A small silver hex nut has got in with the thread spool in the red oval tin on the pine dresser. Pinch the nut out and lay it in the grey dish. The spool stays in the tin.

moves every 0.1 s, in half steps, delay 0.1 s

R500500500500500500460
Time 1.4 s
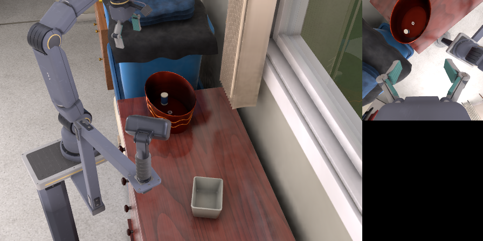C544 R470709559514599498456504410096e421670500

R502506501500500500460
R508512502500498500460
R518526503498494499500
R528544504499492498460
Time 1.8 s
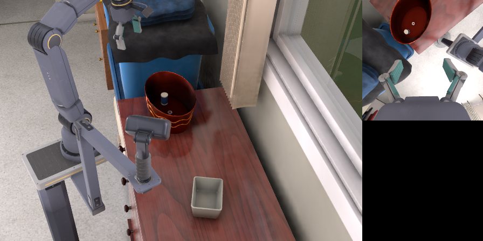C544 R472711559514599498457504410088e422670500

R540562507499490498460
R548572508497488497460
R550580506497486495500
R552582509497484495500
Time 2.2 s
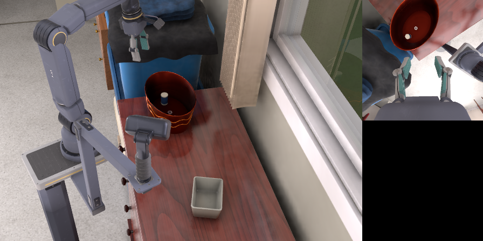C544 R481725561516599497464503407052e425670503

R552584509497484495500
R550584508497486495500
R548584508499486496500
R546584505497486497500
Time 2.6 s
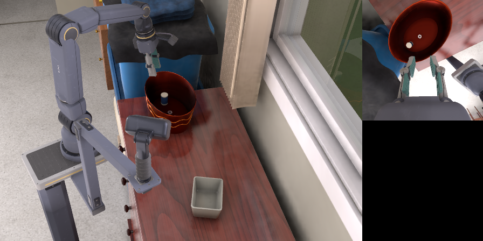C544 R492744562519598496475501403035e432670509

R540578505497486497500
R530568505499488496500
R520552502499492496500
R512534501499494498500
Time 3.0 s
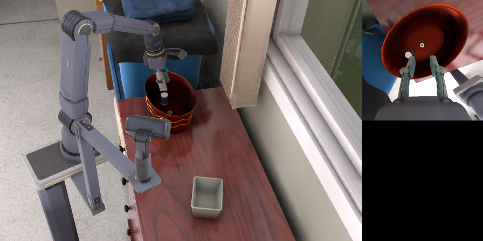C544 R499760563521598496485500401035e440671517

R504516501
R500504500
hold
hold
R502508501
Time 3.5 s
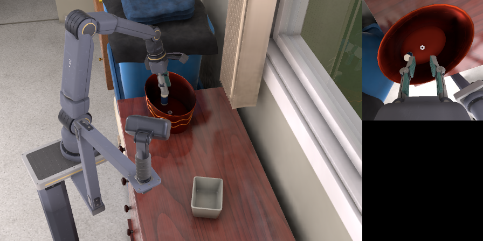C544 R500763563522597496487499401035e442671519

R502518501501502498500
R502532499500504494500
R504546499498504491500
R506560500498504491500
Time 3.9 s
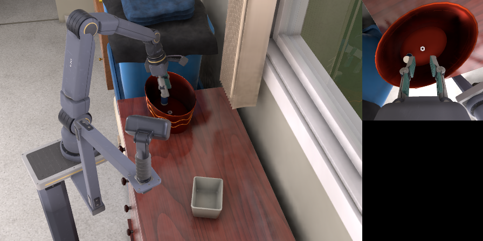C544 R501767563524597496485500401035e444672520

R508568500500502492500
R509564498502502494500
R509556498501502496500
R509544498
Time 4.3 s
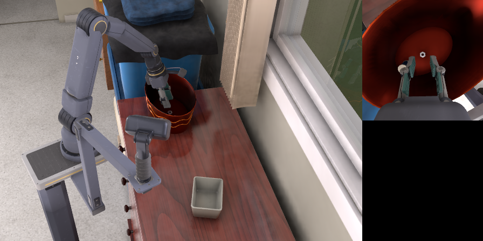C544 R503781563530595495483500401035e449675527

R506532500
R504524499
R504518499
R504514499
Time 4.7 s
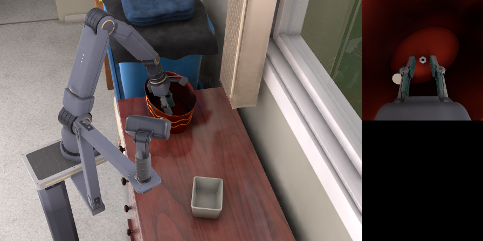C544 R504789563530595495482500402035e453677532

R502512499
hold
hold
R502500501
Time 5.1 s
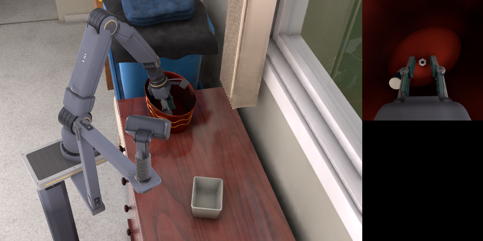C544 R505792563530595495483500402035e455678534

hold
hold
hold
R498500501500500500464
R498502501
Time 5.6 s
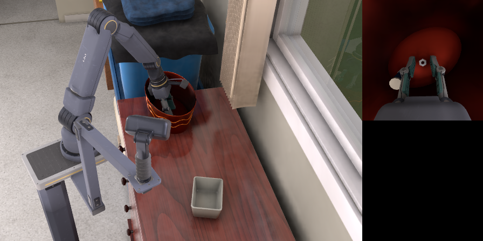C544 R505792563530595495483500402035e455679534

hold
hold
hold
hold
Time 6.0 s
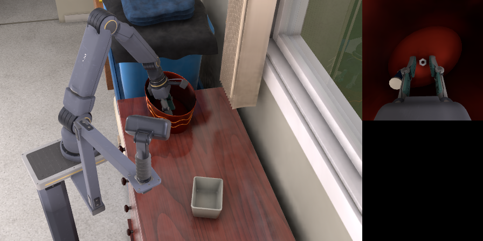C544 R505792563530595495483500402028e455679534

hold
hold
hold
R498490499
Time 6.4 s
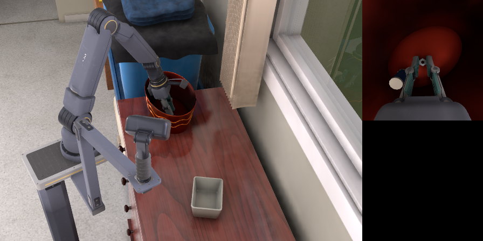C544 R505792563530595495483500402017e455679534

R498480501
R496468501
R494456500
R491438502
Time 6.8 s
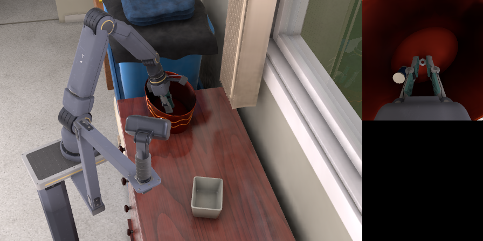C544 R504786563530595495483501402017e453677531

R489422501
R490412491500504500500
R495410474500506500500
R505426445499508498500
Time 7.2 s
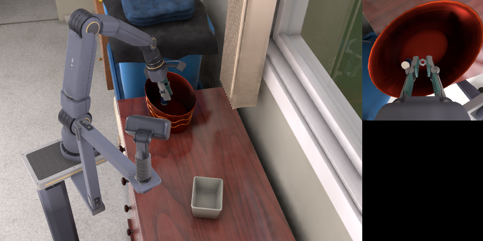C544 R502769562531595495481501402017e444672521

R517448420499512496500
R526470401497514495500
R533488395496514493500
R535496394495514490500
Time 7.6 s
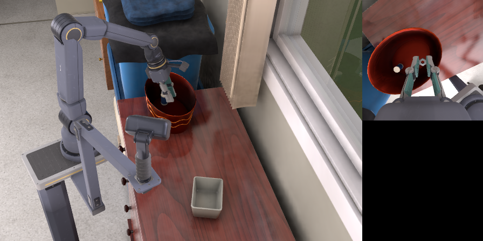C544 R506759544533594492473501404017e435670511

R534502391494516492500
R536506392495518494500
R535508394497518495500
R535510394497516497500
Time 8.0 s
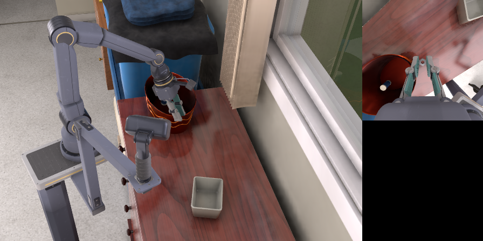C544 R514759520536592485461500408017e432670507

R536512396499516498500
R539514395500516500500
R536516396501516504500
R536518396504516507500
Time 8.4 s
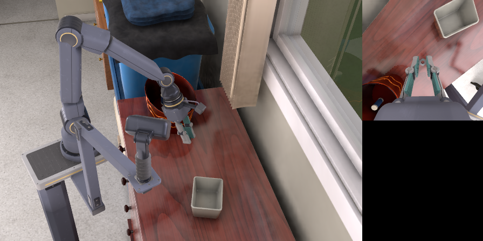C544 R521762497534592481451501413017e437670507

R538520397507514510500
R538522398508512515500
R537526400510512515500
R533532414509510513500
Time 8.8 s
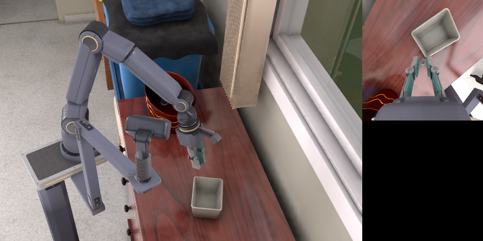C544 R529767475523596484442500419017e453673507

R526534431505506510500
R517530455503504505500e540522468
R509522478e517512476
R504512493e505504489
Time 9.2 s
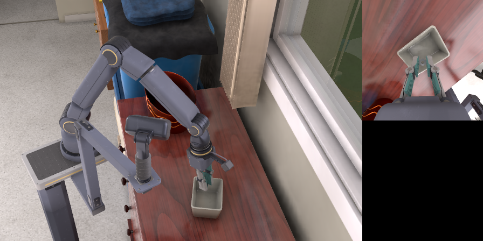C544 R534773461516598488438500422017e468680500

hold
R500500500
R500500500
R500502500
R501508498
R503516497
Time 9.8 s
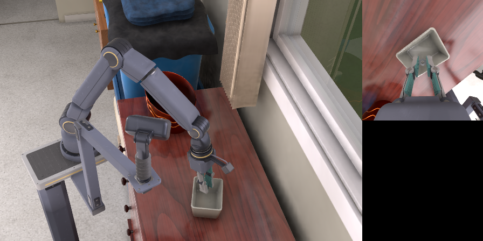C544 R534775461516598487438500422017e469680499

R506532495e514510481
R506546495500502500500e518516474
R506550495e522518475
R505546497e519518476
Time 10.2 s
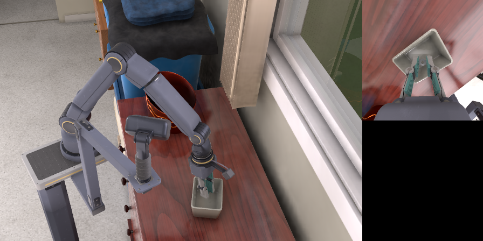C544 R535781460516598487438500422017e472683495

R505536497e514514481
R502526499e510510486
R500518500
R500514500
